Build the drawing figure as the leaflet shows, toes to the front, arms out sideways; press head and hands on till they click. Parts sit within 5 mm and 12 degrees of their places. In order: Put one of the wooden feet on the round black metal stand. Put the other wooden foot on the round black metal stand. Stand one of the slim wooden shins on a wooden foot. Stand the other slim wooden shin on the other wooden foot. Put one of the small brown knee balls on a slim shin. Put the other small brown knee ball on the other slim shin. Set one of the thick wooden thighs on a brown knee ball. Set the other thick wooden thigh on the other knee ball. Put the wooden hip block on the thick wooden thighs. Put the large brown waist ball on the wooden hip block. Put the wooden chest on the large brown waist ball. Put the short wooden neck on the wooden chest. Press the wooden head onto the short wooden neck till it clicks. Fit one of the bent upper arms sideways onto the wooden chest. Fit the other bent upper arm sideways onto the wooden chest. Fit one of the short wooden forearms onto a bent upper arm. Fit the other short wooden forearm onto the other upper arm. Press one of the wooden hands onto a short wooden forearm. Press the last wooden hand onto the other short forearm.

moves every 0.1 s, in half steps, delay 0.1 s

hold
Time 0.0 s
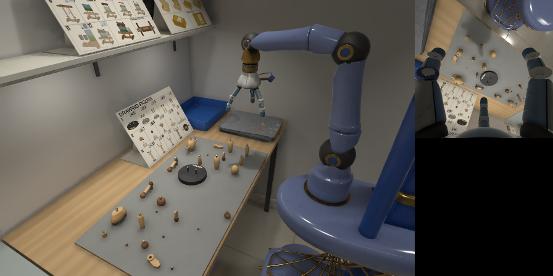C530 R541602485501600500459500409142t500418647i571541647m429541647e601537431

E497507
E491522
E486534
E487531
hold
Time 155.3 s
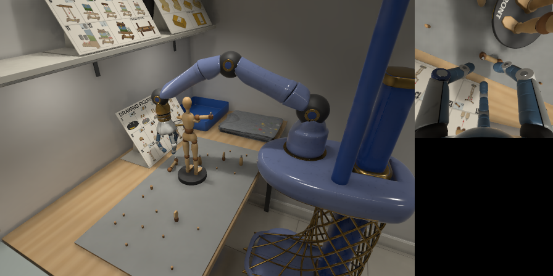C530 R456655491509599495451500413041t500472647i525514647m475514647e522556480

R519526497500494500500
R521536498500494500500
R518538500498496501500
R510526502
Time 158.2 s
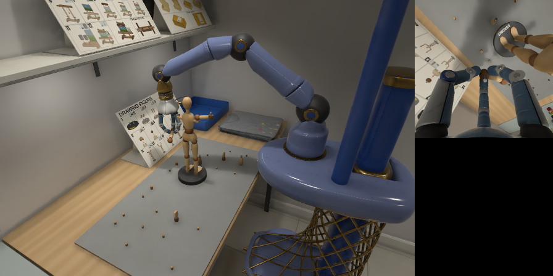C530 R460626491508600499495499400015t500484646i514508646m488507646e531541479

R500372500500436500500
R500374500500436500500
R501374497502436499500
R498376488501436497500
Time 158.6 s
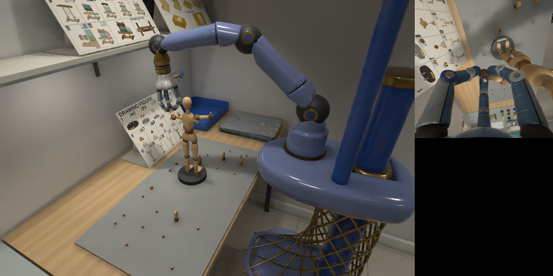C530 R460596490507600503545500410015t500484646i514508646m488507646e536534477

R492382472501436497500
R484402445501440497500
R478434421503446496500i489492493m511494494
R477498419503452496500
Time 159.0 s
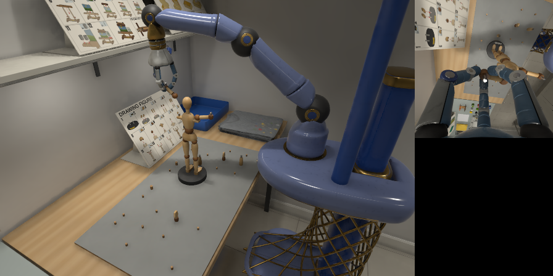C530 R458576483506600506575500434015t500484646i514508646m488507646e533536473

R481556435503460496500
R490568464501474497500
R494552485499484498500
R498530496
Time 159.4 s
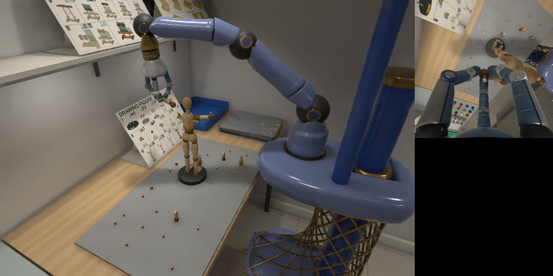C530 R455585471507599510589498454015t500484646i514508646m488507646e530537467

R500514500
hold
R500502500
hold
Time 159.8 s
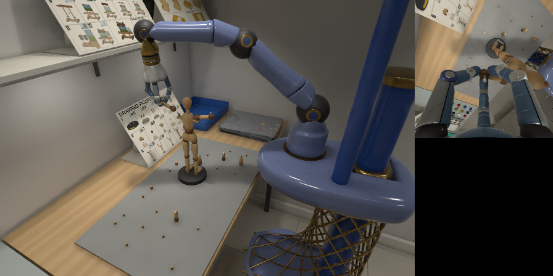C530 R455588471507599509590498456015t500484646i514508645m488507646e531537468

hold
R500498500500498500500
hold
hold
hold
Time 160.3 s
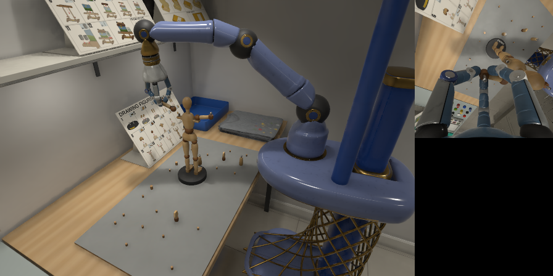C530 R454588471507599509590498457015t500484646i514508646m488507646e531537468

R505502513
R510506527
R512508535
R513510536
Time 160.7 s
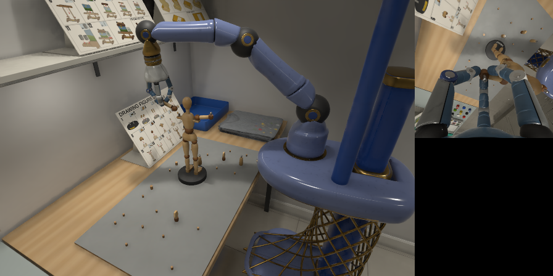C530 R456589475507599509590498457015t500484646i514508645m488507646e532536469

R511514530
R509516522
R505514509
R503512501
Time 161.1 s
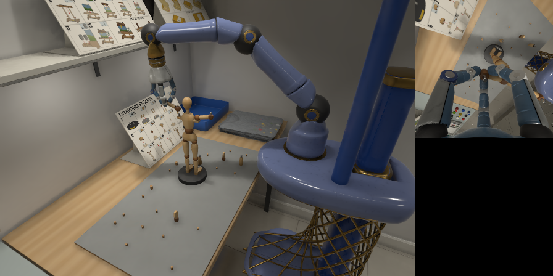C530 R458592480507599509590498457015t500484646i514508645m488507646e535534473

R503508496
R504506498
R504504498
R503506496
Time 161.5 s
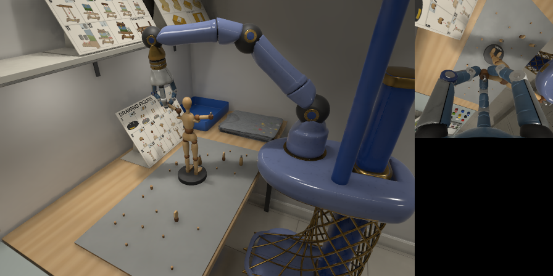C530 R458594480507599509590498457015t500484646i514508645m488507646e536533473

R501508497
R500510500
R499512503
R501514502i489492494m510494495
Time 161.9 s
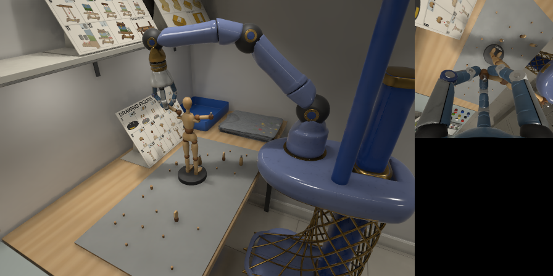C530 R459596480507599509590498457015t500484646i514508645m488507646e536533473

hold
R500502500
hold
hold
R500498500t500507497i491494495m507496496
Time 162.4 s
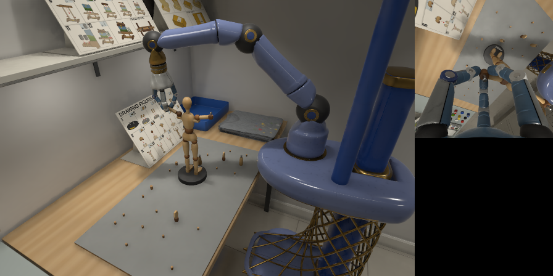C530 R459598480507599509590498457015t500484646i514508646m488507646e536533474

R500496500t500502499i497498499m503498499
R500496500t500499500i501500500m499500500
R500496500t500499500i501501500m499501500
R500496500t500498500i501501500m498501500
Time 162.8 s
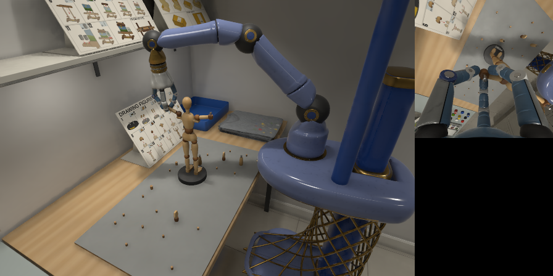C530 R458597480507599509590498457018t500483646i516509646m486508646e536533473

R500494500t500498500i502501500m498501500
R500486500t500495500i505503500m494503500
R503476501t500491500i508504500m491505500
R509458509m492505500
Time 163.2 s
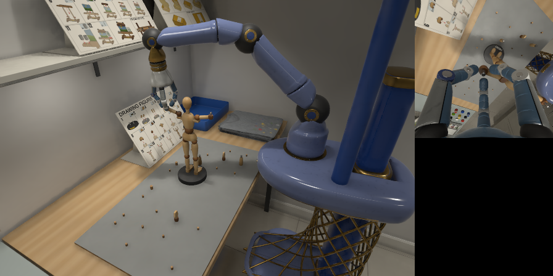C530 R458595480507599509590498457026t500479646i519511646m483510646e536533473

R519450524500502500500
R542462554499510503500t500498500i502501500
R567484580499518503500
R588520576498526501500
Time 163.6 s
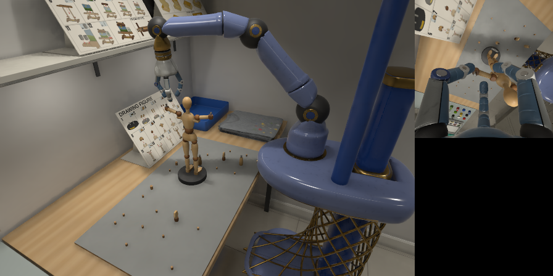C530 R465587487506599509588499453039t500472646i524513646m476514646e540530475

R598552552498530501500
R598576523498534501500
R596586501499536503500
R593592491496540502500
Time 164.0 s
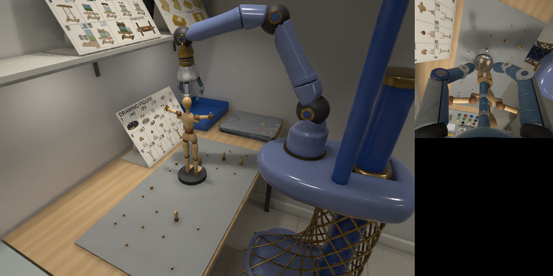C530 R487601496505600506573500432040t500472646i525514646m476514646e561517476

R593592487496542502500
R592594485496542502500
R590594486498540501500
R590594486497540499500
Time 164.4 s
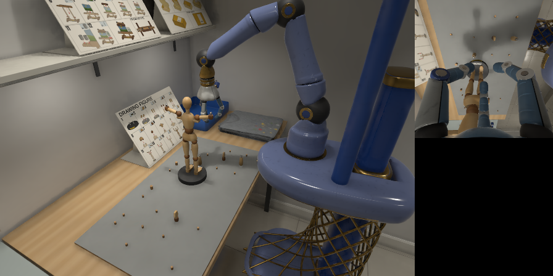C530 R504619493505600503552500415040t500472646i525514646m476514646e567514473

R591594488497540499500
R593594487497536499500
R590594486498534501500
R586594486498530501500
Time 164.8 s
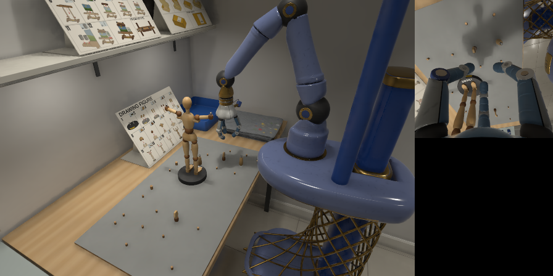C530 R524639490505600499527498404040t500472646i525514646m476514646e569513473

R576592489497524499500
R553574492497514499500
R528550497500508500500
R512528498
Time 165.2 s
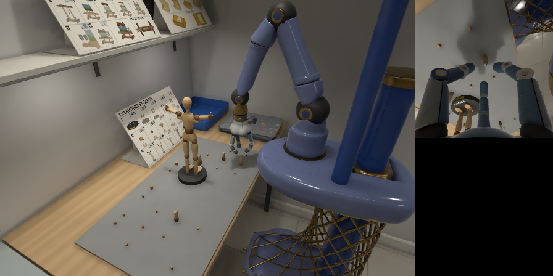C530 R538657488505600497511496401040t500472646i525514646m476514646e562518481

R505512497
R502504499
hold
hold
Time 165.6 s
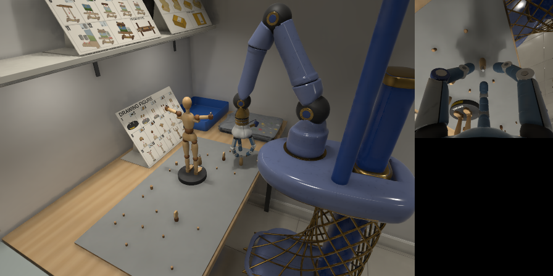C530 R539659488505600497511497401040t500472646i525514646m476514646e560519481

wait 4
R498526501t500505500i496498500m504498500
R497552499t500510500i491495500m509495500
R497564499t500511500i490495500m509494500
R499558498t500511500i490495500m510494500
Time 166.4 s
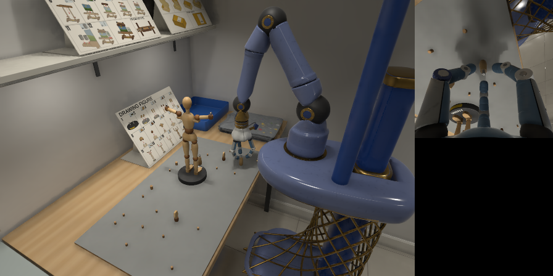C530 R538666488505600497511497401027t500479646i520511646m481511646e551526484

R502542499t500502499i497499499m503498499
R500524500t500505498i493496497m507496497
R500512500t500509496i489494494m510494494
Rt500510496i488493494m511494494
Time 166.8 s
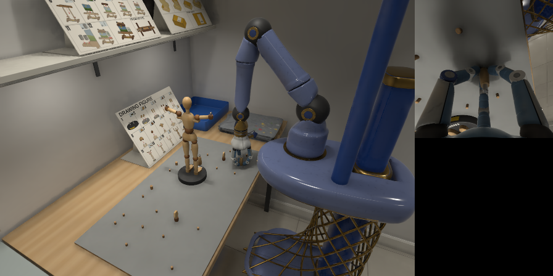C530 R538674487505600497511497401016t500484646i514508646m487507646e545530486

Rm511494494
hold
Ri489493494
hold
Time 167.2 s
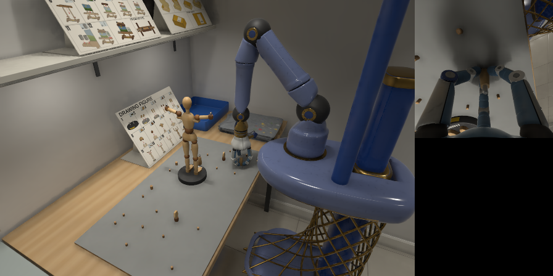C530 R538674488505600498511497401014t500485645i513508646m487507645e545530485

R501500497
R501488497
R501472497
R500448500
R500428500
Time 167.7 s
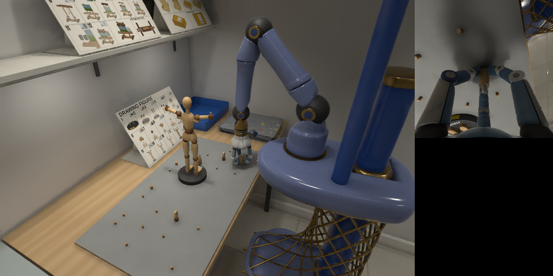C530 R538671487505600498511497401014t500485646i513508646m488507645e548528484

R495404496e593436462
R491382491e606432439
R482372483500500500500
R473372474
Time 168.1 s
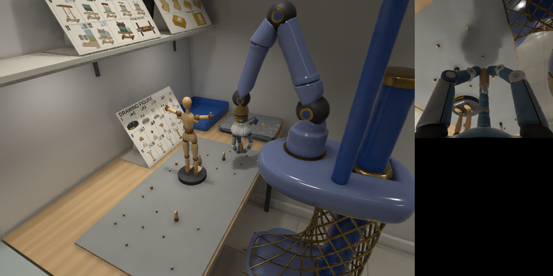C530 R537649486504600498511498401013t500485646i513508646m488507645e571512472

R463376465498500501500
R456380460
R452382457498500501500
R450384456498500501500
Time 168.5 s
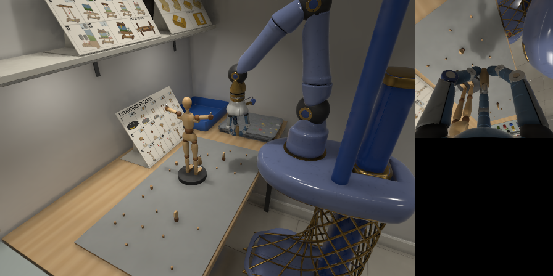C530 R530626480503600499511499401013t500485646i513508646m488507645e583508458

R450384456498500501500
R449384455i489492494m509494495
R448384453499500503500
R445390452
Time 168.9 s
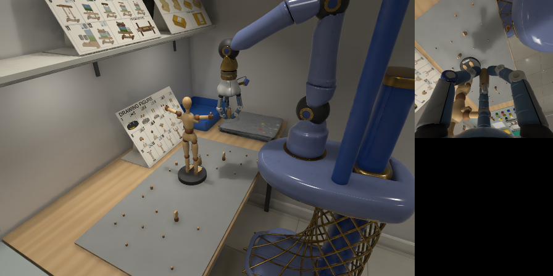C530 R519602472502600500511499401013t500485646i513507646m488507645e590507450

R438410447
R434440444
R451486458
R474520477
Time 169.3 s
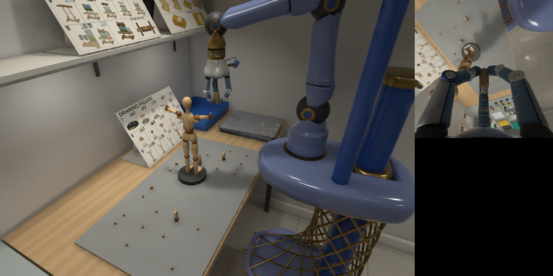C530 R507583461501600500510500401013t500485646i514507646m488507645e586507452

R491526491
R496514497
R499504498
hold
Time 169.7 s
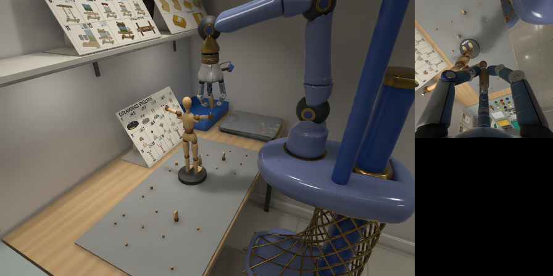C530 R503587458501600500510500401013t500485646i514507646m488507645e582508454

R500500500
hold
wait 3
R500502500501500502500
R499506498504500503500
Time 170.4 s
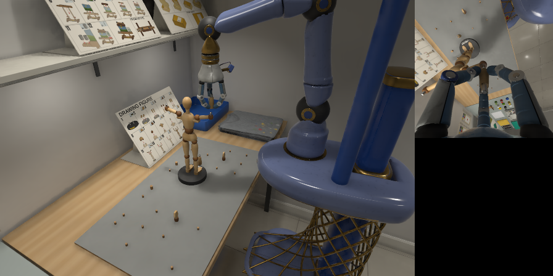C530 R503587458501600500510499401013t500485646i514507646m488507645e582508454

R499510498505500504500t500510495i489493494m509493495
R501512497505500504500
R499510498503500505500
R500510500
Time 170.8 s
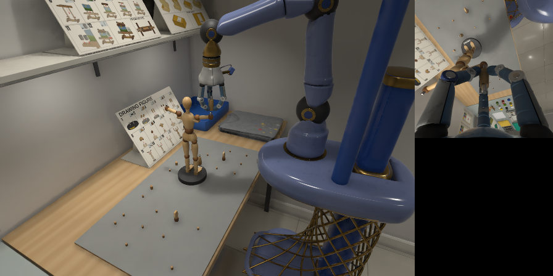C530 R503589458498600503511503401013t500485646i513507646m487506645e583508454

R498508501
R500506500
R500506500
R500508500
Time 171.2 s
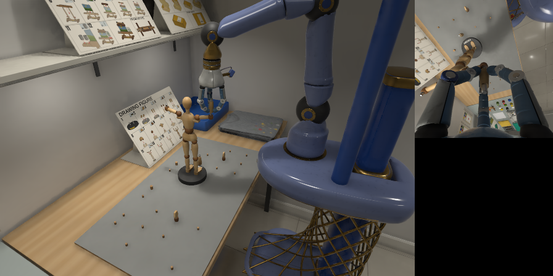C530 R503591458497600503511503401013t500485646i513507646m487506645e583508453

R498510501
R498510501
R500508500
R500508500
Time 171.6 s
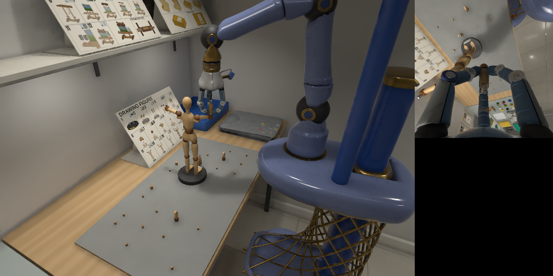C530 R503593458497600503511503401013t500485646i513507646m487506645e583508454

hold
R500498500
hold
hold
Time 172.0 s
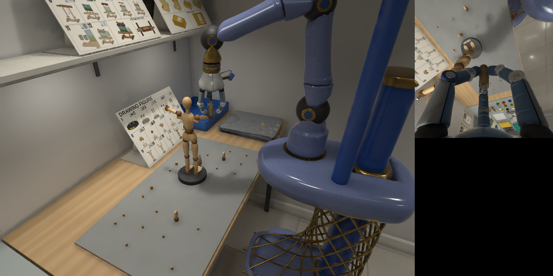C530 R503594458497600503511503401013t500485646i513507646m487506645e583508454

hold
R501498502t500507496i492495495m507496496
R501496502t500503499i497498499m502498499
R500496500t500499500i501500500m499500500
R500496500t500499500i501500500m499500500
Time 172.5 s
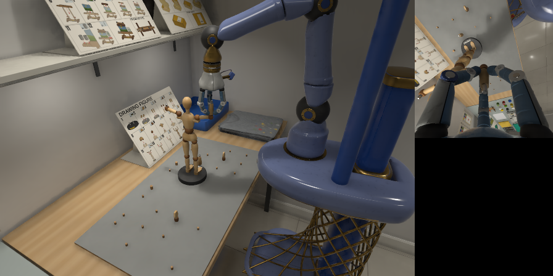C530 R503593458497600503511503401015t500485646i514508646m487507646e583508454

R500496500t500498500i502501500m499501500
R500494500t500498500i502501500m498501500
R500486500t500494500i505503500m495503500
R500474500t500490500i508505500m491506500
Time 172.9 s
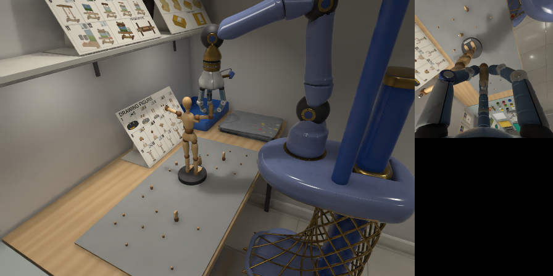C530 R503591458497600503511503401022t500481646i517509646m484508646e583508454

R501458502
R505444509m494504501
R515436537502502499500i502502501
R526444570501506497500
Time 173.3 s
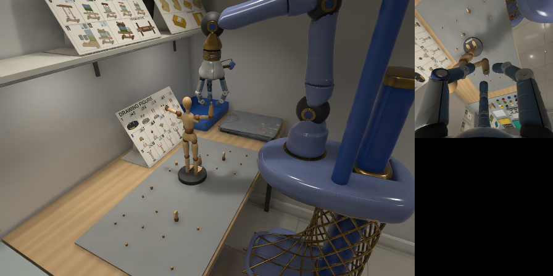C530 R503582459497600503510503401038t500473646i523513646m476513646e585508452

R528482596499512498500
R522526601497514499500
R505570581499518498500
R486600555499520498500
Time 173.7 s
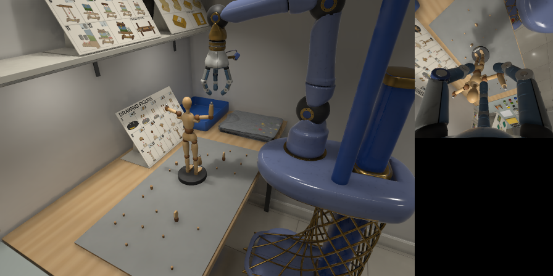C530 R509581478498600502502502400040t500472646i524514647m476514647e587507452

R471614531500520500500
R467618520500522500500
R464620513500522500500
R463620511500522500500e430528560
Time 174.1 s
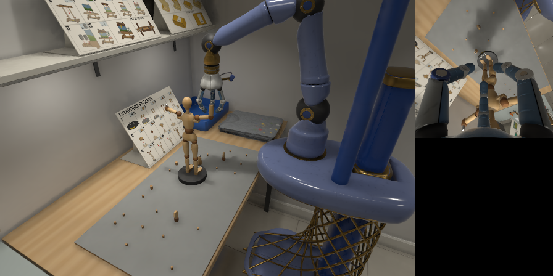C530 R503605485500600501486501401040t500472646i524514647m476514647e577509462

R464620513500522500500
R464618513499522503500
R463620511499522503500
R464620510501520502500
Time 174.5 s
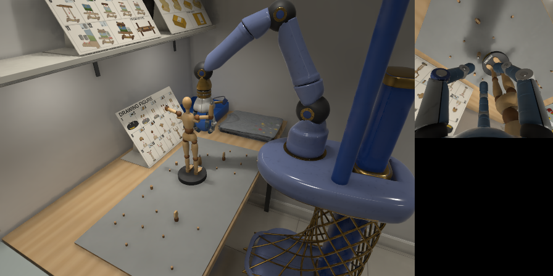C530 R496630488500600500471500404040t500472646i524514647m476514647e561517475

R467616511501516502500
R471608509501512502500
R480582506501508502500
R489554501501504502500
